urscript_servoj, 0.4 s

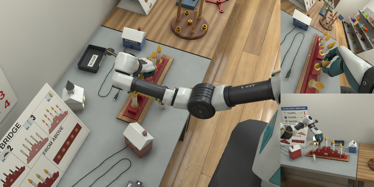R joints 46 -6 48 -40 -106 104, 559 -275 155, 0 0 -100, -28 -96 0, 19, tips 15 29 124, 24 63 126, 6 63 125, -10 40 66, -21 39 60. Torso joints 456. Base. Camera 205 518 1236, 24 -53 -81, -91 -41 0
servoj([0.8050, -0.1129, 0.8440, -0.7045, -1.8480, 1.8166])
rq_move(204)
set_thumb([0.015, 0.029, 0.124])
set_index([0.024, 0.063, 0.126])
set_middle([0.006, 0.063, 0.125])
set_ring([-0.010, 0.040, 0.066])
set_little([-0.021, 0.039, 0.060])
set_torso([0.456])
set_base([0.000, 0.000, 0.0000])

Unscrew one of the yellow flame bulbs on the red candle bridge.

servoj([0.8106, -0.1119, 0.8345, -0.7005, -1.8514, 1.8272])
rq_move(250)
set_thumb([0.015, 0.034, 0.123])
set_index([0.024, 0.058, 0.125])
set_middle([0.006, 0.059, 0.125])
set_ring([-0.011, 0.040, 0.066])
set_base([0.000, 0.000, -0.0005])
